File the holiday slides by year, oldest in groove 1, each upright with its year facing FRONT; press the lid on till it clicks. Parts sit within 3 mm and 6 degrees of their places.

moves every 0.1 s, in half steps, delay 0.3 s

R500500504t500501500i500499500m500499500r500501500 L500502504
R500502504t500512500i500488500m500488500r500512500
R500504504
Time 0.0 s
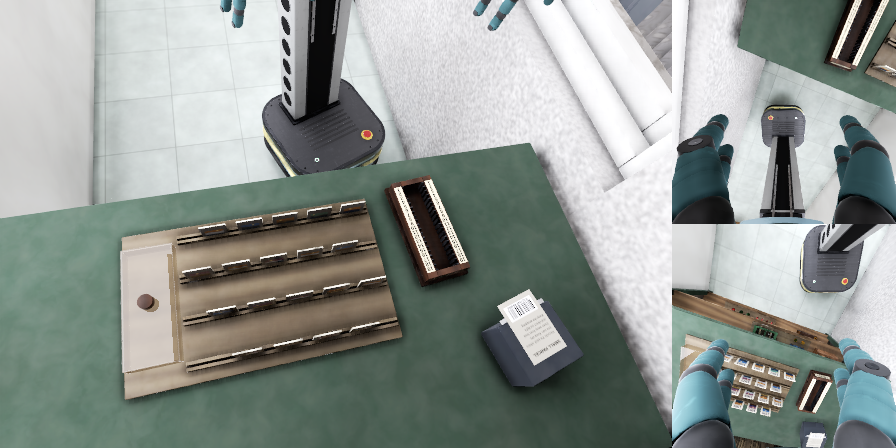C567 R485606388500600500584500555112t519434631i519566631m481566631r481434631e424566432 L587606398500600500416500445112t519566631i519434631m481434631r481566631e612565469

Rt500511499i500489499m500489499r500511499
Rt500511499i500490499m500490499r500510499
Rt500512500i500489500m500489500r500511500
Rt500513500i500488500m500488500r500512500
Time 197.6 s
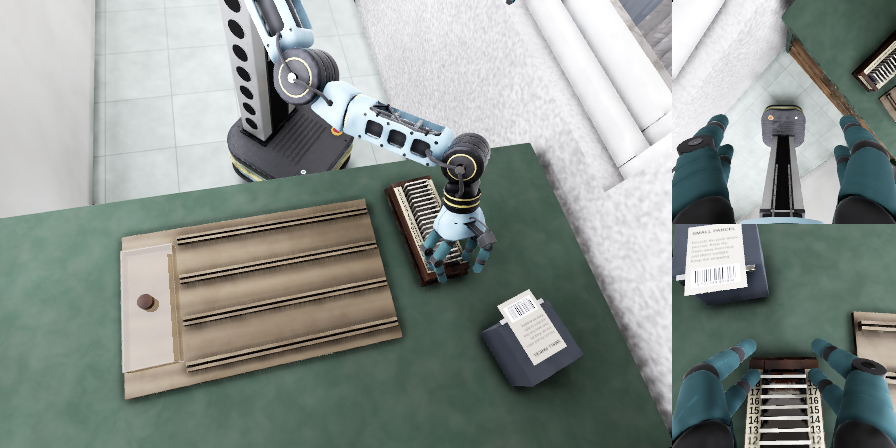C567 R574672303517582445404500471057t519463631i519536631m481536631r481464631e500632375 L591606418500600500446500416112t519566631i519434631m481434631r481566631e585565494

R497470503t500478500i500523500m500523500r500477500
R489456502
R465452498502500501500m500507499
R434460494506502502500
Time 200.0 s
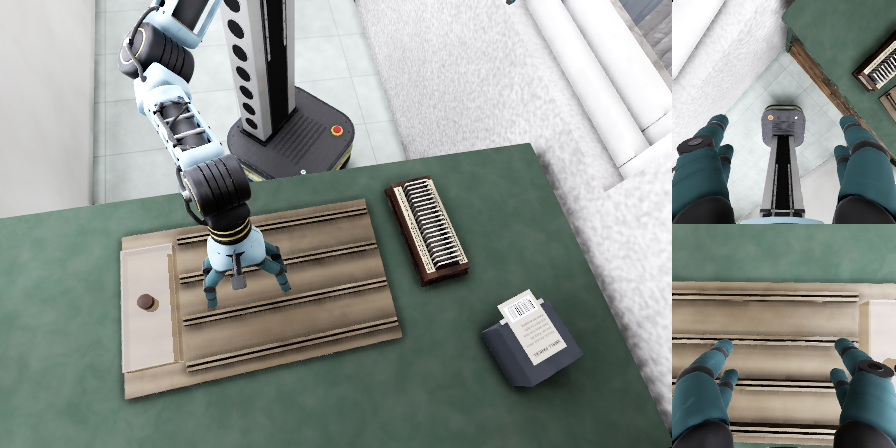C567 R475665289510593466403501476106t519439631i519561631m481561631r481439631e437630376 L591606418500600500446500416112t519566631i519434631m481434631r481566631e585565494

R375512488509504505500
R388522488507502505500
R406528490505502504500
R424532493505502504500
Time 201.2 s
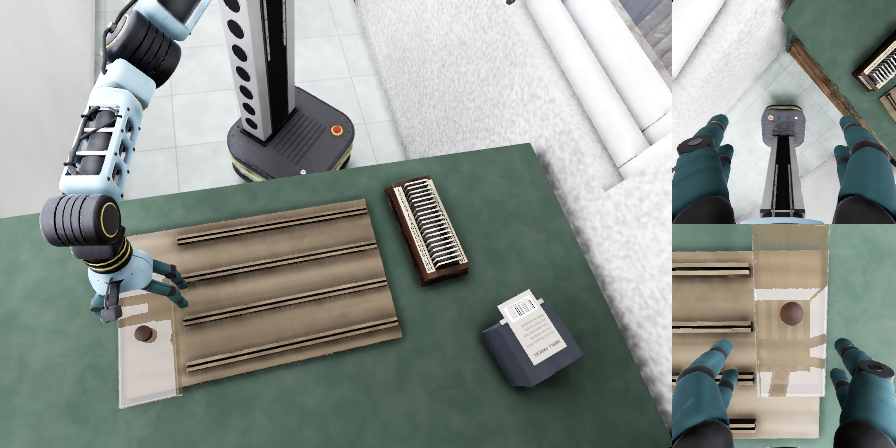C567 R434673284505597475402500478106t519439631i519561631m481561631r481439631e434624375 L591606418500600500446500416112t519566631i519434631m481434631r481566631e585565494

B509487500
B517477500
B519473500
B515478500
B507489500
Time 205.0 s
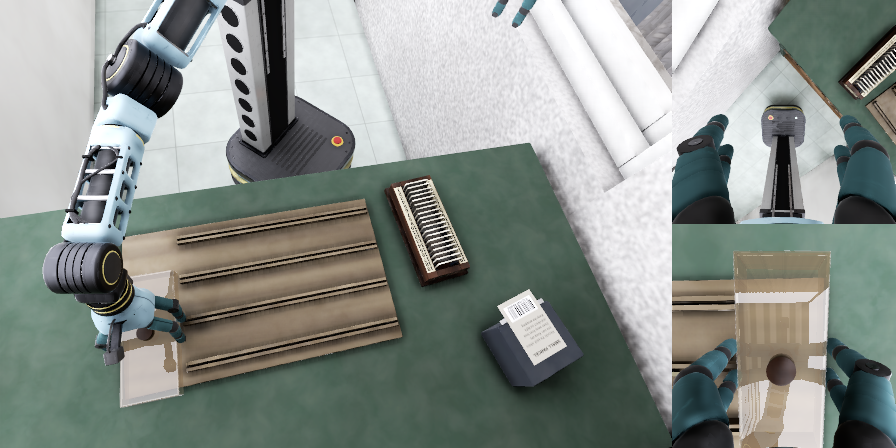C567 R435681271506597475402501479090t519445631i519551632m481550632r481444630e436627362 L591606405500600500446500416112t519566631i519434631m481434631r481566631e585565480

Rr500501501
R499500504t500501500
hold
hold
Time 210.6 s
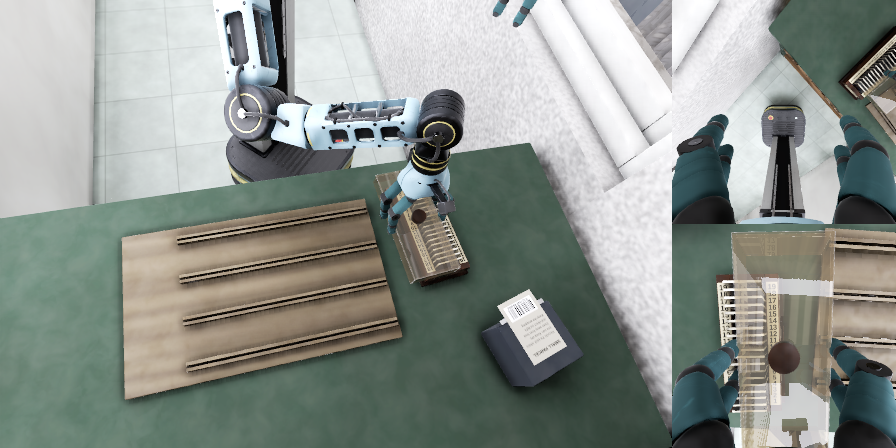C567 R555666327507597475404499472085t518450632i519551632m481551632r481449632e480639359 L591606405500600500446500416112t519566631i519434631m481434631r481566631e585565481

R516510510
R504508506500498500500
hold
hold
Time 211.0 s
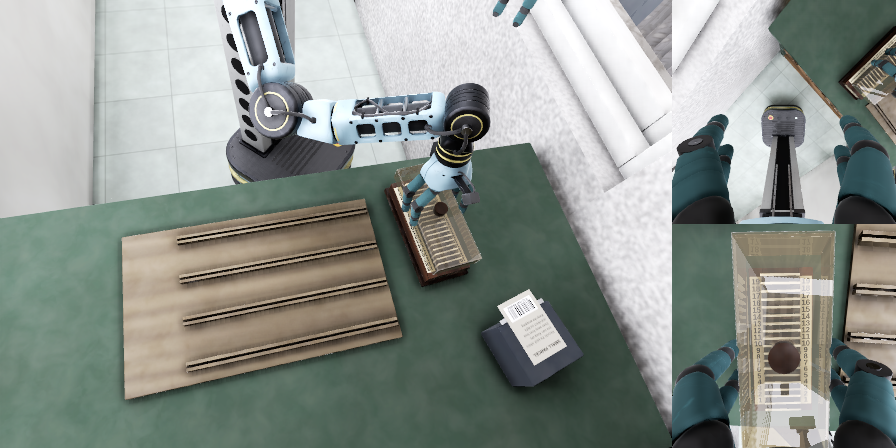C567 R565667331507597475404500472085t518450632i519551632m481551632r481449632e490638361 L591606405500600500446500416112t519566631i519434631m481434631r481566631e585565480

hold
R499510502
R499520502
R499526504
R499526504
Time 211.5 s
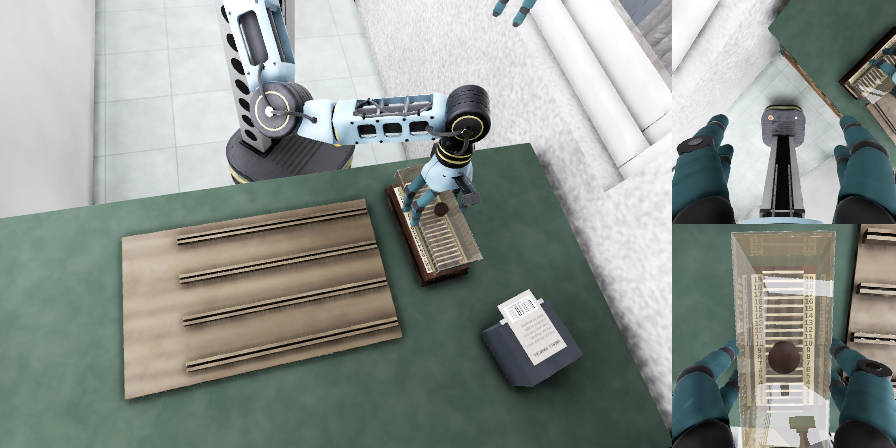C567 R565668331507597475404500471085t518450632i519551632m481551632r481449632e490638361 L591606405500600500446500416112t519566631i519434631m481434631r481566631e586565481

R499522504
R499518502499500497500
R499514502
R499510502
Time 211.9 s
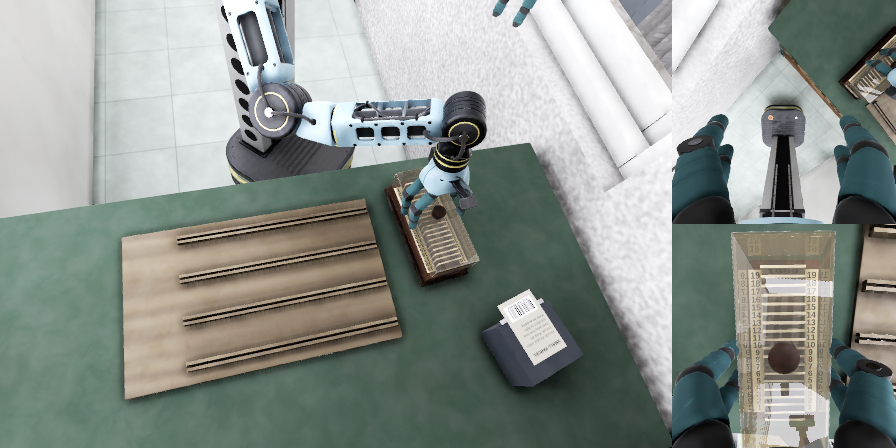C567 R565672331507597476404500471085t518450632i519551632m481551632r481449632e489639362 L591606405500600500446500416112t519566631i519434631m481434631r481566631e586565481

hold
hold
hold
R499508504
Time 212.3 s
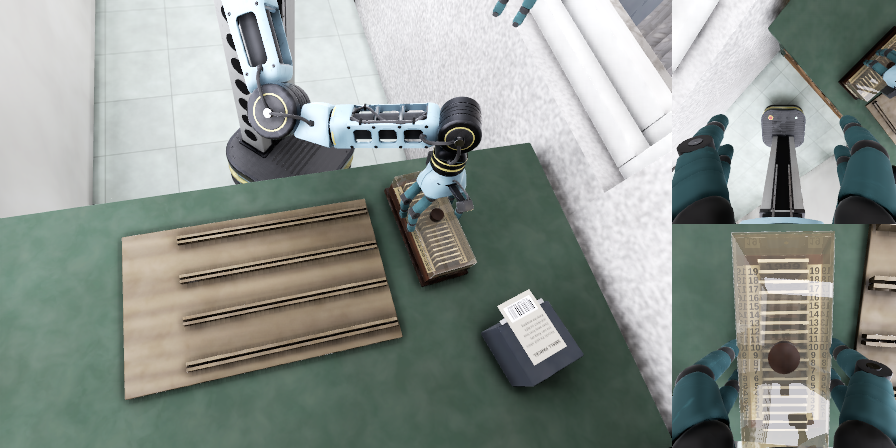C567 R565674331508597475404500471085t518450632i519551632m481551632r481449632e489640362 L591606405500600500446500416112t519566631i519434631m481434631r481566631e586565481

R499514504
R499518504
R499520502
R499522502
R499518502
R499512502
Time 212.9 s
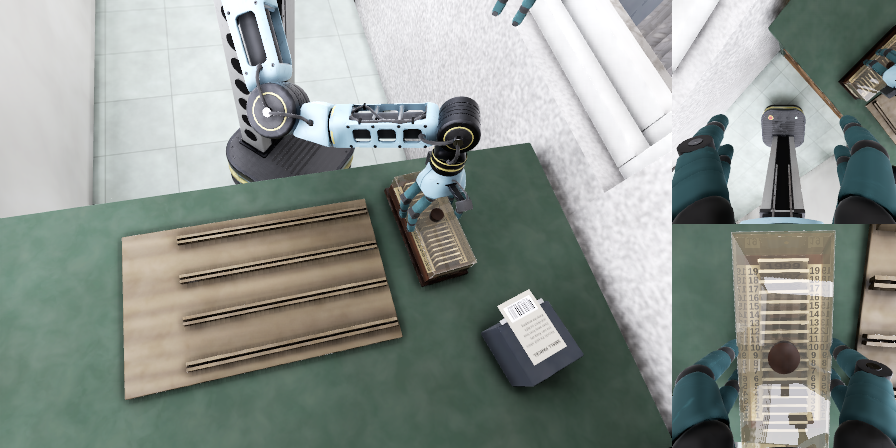C567 R565675331508596475404501471085t518450632i519551632m481551632r481449632e489641362 L591606405500600500446500416112t519566631i519434631m481434631r481566631e586565480

R499506502
R499502502
hold
R499500502
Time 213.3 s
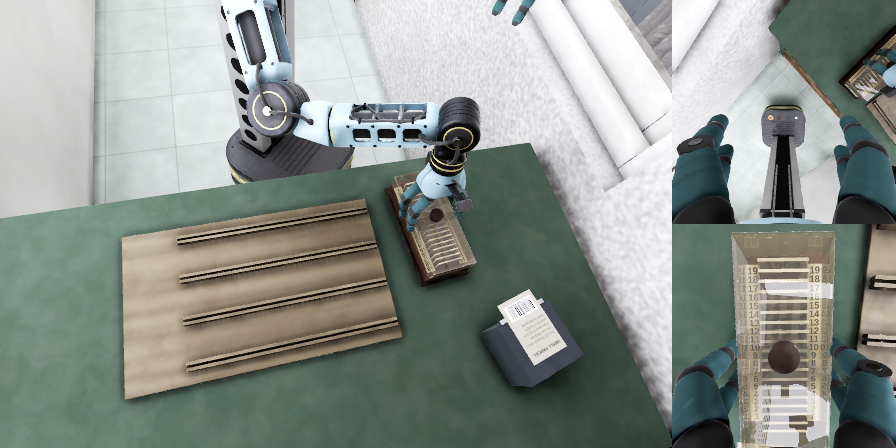C567 R565675331508596475404500471085t519450632i519551632m481551632r481450632e489641362 L591606405500600500446500416112t519566631i519434631m481434631r481566631e586565480

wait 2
R499498502
R499496502
R499494502
R499492502
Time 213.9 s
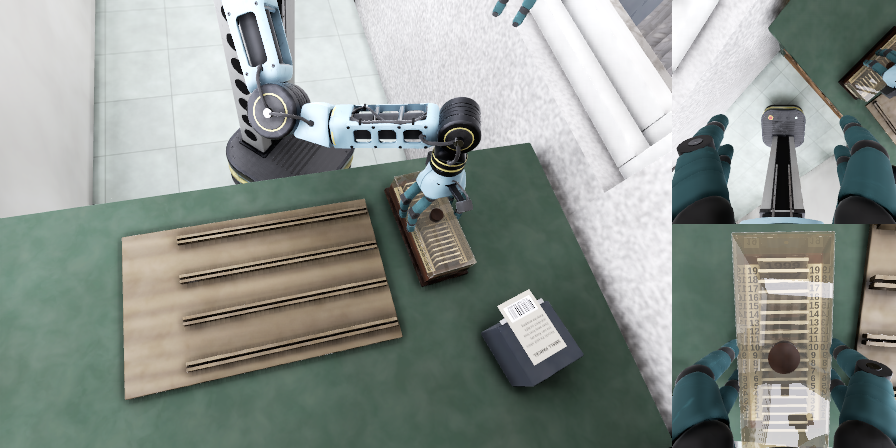C567 R565675331508597475404500471085t518450632i519551632m481551632r481449632e489641362 L591606405500600500446500416112t519566631i519434631m481434631r481566631e585565480

R499492504
hold
hold
hold
hold
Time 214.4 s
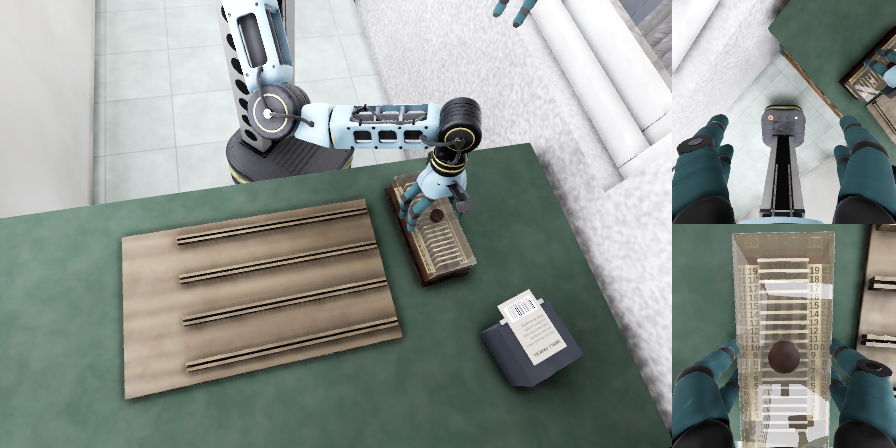C567 R565674331508597475404500471085t518450632i519551632m481551632r481449632e489640362 L591606405500600500446500416112t519566631i519434631m481434631r481566631e586565481

R499500504
R499502504
R499504504
Rt500523500i500463497m500463497r500537497
Rt500508501i500487501m500487501r500513501
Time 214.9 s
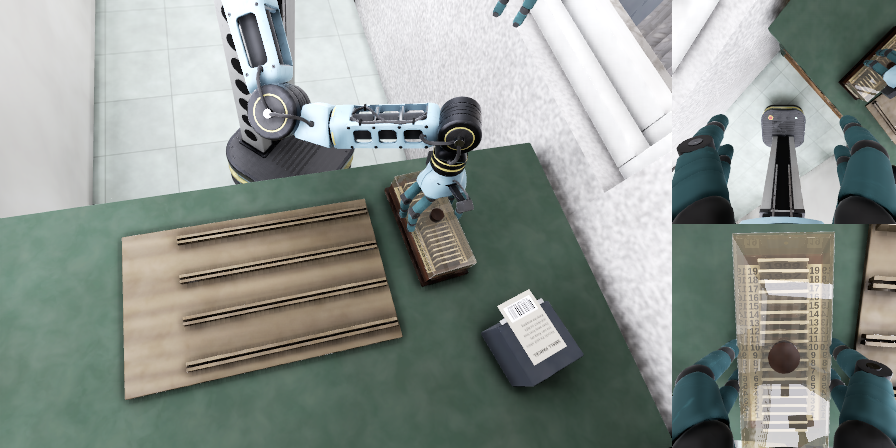C567 R565674331508597475404500471085t518450632i519551632m481551632r481449632e489640362 L591606405500600500446500416112t519566631i519434631m481434631r481566631e586565481

Rt500499500i500501500m500501500r500499500
R499502504t500497500i500503500m500503500r500497500
R499502502499500502500t500496500i500504500m500504500r500496500
Rt500497500
Ri500501500
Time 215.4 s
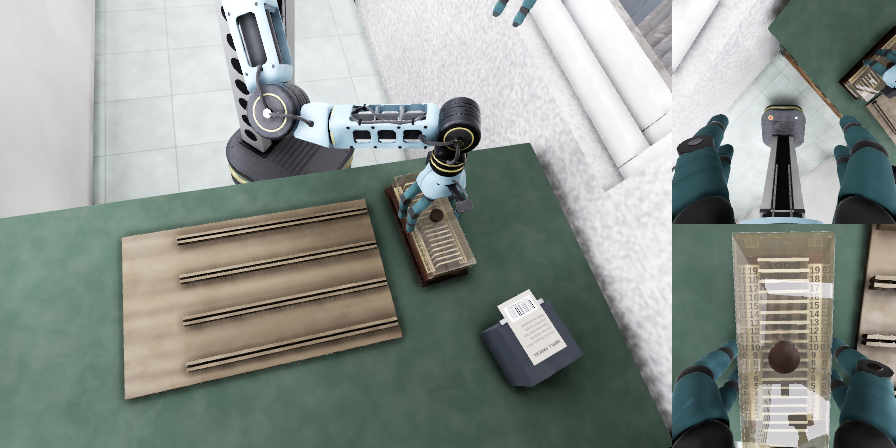C567 R565675331508597475404501471089t518448632i519553632m481554632r481448632e489641362 L591606405500600500446500416112t519566631i519434631m481434631r481566631e586565481

Rt500497500r500498500
R499498504i500501500m500501500
R499486504i500502500r500498500
R499470504i500502499r500498499
R498444506
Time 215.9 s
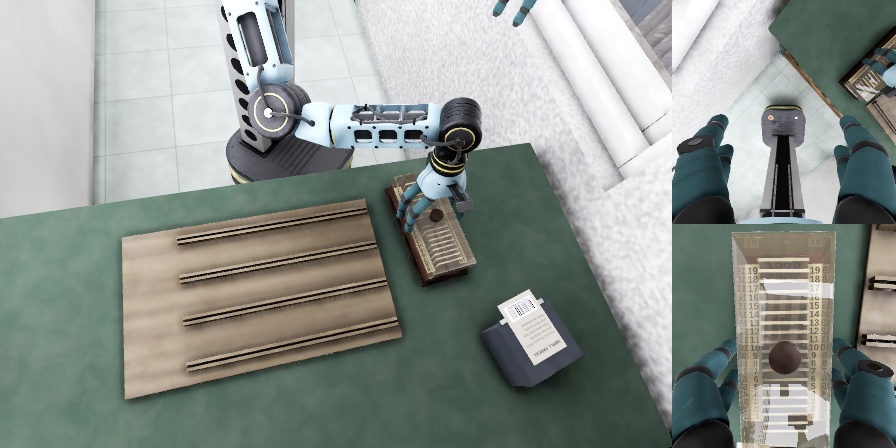C567 R565675331507597475404500471096t518444632i519556632m481557632r481444632e489641363 L591606405500600500446500416112t519566631i519434631m481434631r481566631e586565480

R495422513
R491404531t500499500m500501500e513474486
R485400550e510470482
R481412566500500500500e496456469
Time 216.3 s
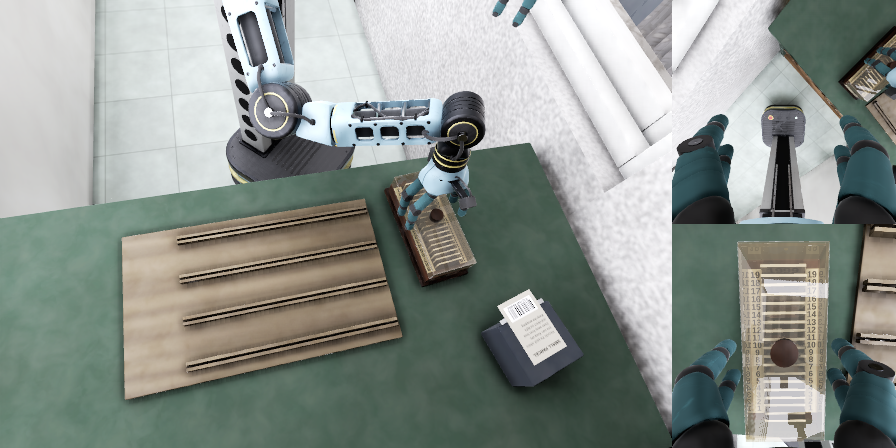C567 R565670331507597475404500471099t518442632i519558631m481558632r481442631e490639362 L591606405500600500446500416112t519566631i519434631m481434631r481566631e586565480

R478434569e486444461
R482462551e486452468
hold
hold
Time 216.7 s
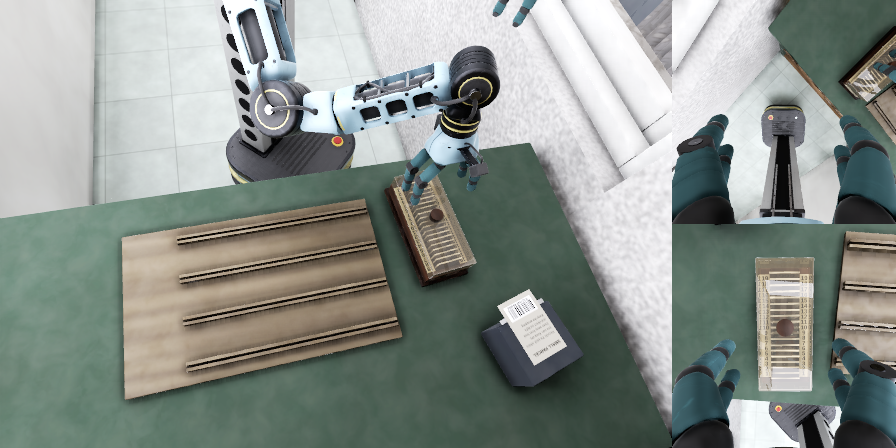C567 R563653338508596474404500471101t518441631i519558631m481559632r481441631e490635359 L591606405500600500446500416112t519566631i519434631m481434631r481566631e585565480

hold
hold
hold
hold
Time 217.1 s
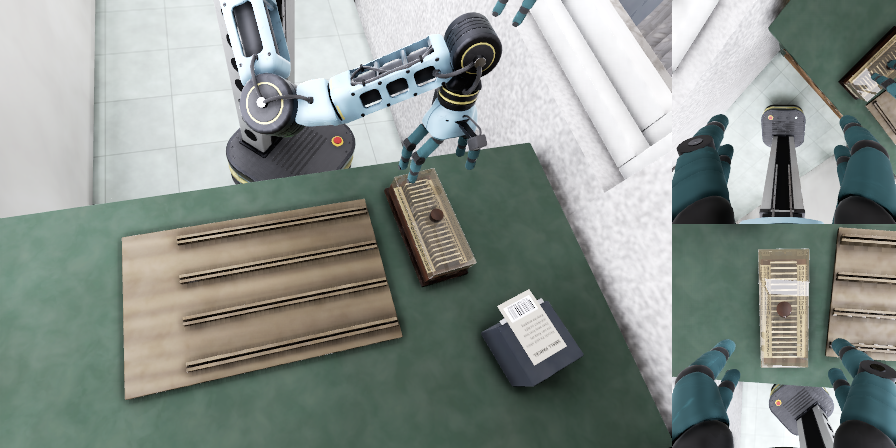C567 R561649344508596474404500471101t518441631i519558631m481559632r481441631e488629355 L591606405500600500446500416112t519566631i519434631m481434631r481566631e586565480

hold
hold
hold
hold
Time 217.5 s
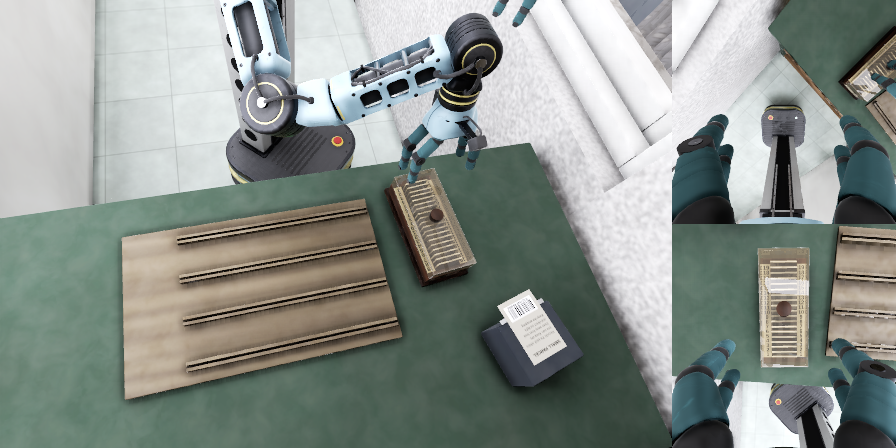C567 R561649344508597475404500471101t518441631i519558631m481559632r481441631e488629355 L591606405500600500446500416112t519566631i519434631m481434631r481566631e586565480

hold
hold
hold
hold
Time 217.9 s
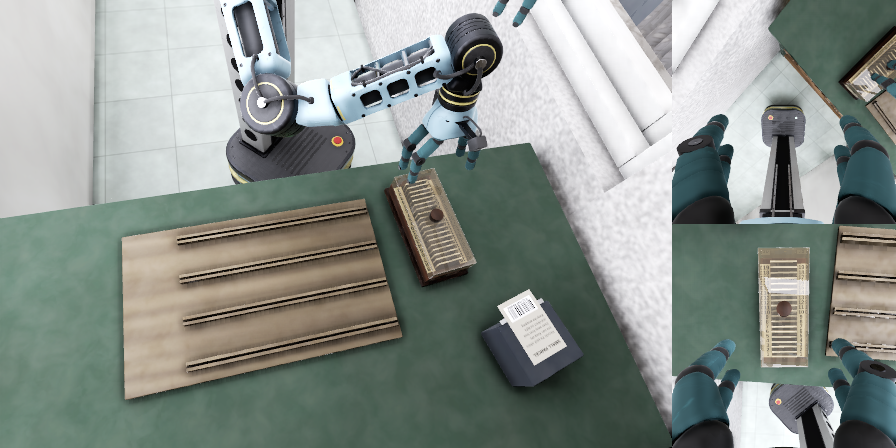C567 R561649344508597475404500471101t518441631i519558631m481559632r481441631e488629355 L591606405500600500446500416112t519566631i519434631m481434631r481566631e586565480

done
